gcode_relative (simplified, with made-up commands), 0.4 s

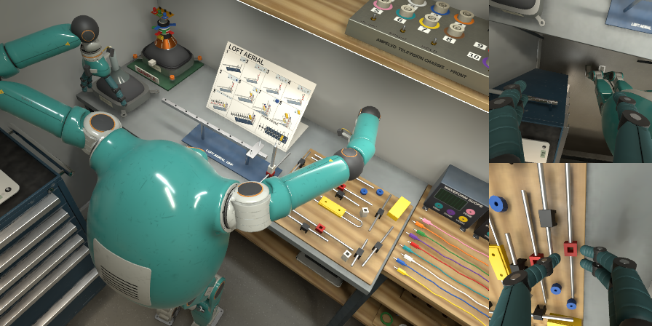R 582 -408 60, -12 2 -99, 98 -15 -12, 29, tips 0 -24 145, 12 22 146, -12 22 147. L 215 377 334, 0 0 -100, 0 -100 0, 126, tips 0 75 145, 12 -74 147, -12 -74 147. Base. Camera -432 -409 1186, 57 24 -78, 46 -89 6

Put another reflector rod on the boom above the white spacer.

T1 G91 G1 X0.2 Y1.2 Z-24.6 A0.0 B0.0 C-0.6 S29.0
